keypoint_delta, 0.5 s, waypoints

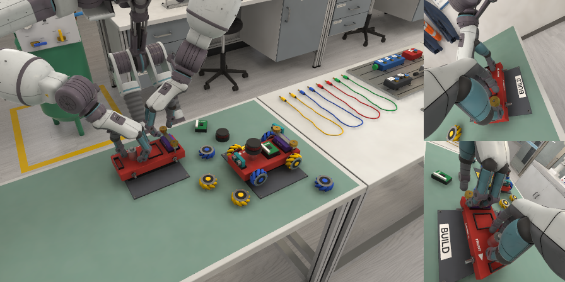R -258 704 782, 1 100 1, 98 -1 -18, 36, tips 22 30 153, 34 87 155, 9 86 154. L -173 676 883, -4 100 -2, 69 4 72, 36, tips 23 -29 153, 33 -85 154, 8 -85 154. Base. Camera 780, -1 64 77, 100 1 0

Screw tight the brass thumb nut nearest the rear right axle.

R501512500490500502505501499t499495501i501506500m500500500 L502502499499500496505500502t499498501i500500500m500500501 B500500500
